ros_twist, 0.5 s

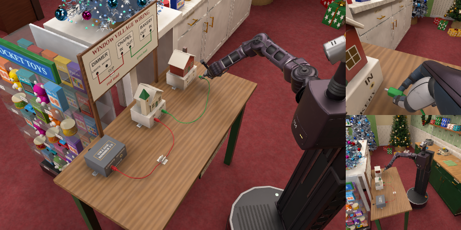R 366 -649 52, 52 -22 -82, -61 -78 -17, 2, tips 13 28 105, 13 49 105, 6 37 53, -9 36 47, -19 36 42. Base. Camera 650 688 1189, -5 -68 -73, -100 8 0

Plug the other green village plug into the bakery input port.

twist: {linear: {x: 0.005, y: -0.011, z: -0.007}, angular: {x: -0.04, y: 0.01, z: -0.01}}
gripper: {position: 0.000}
thumb: {thumb_x: -0.003, thumb_y: 0.000, thumb_z: -0.001}
index: {index_x: 0.000, index_y: 0.000, index_z: 0.000}
middle: {middle_x: 0.000, middle_y: 0.000, middle_z: 0.000}
ring: {ring_x: 0.000, ring_y: 0.000, ring_z: 0.000}
little: {little_x: 0.000, little_y: 0.000, little_z: 0.000}
cmd_vel: {linear: {x: 0.000, y: 0.000}, angular: {z: 0.000}}
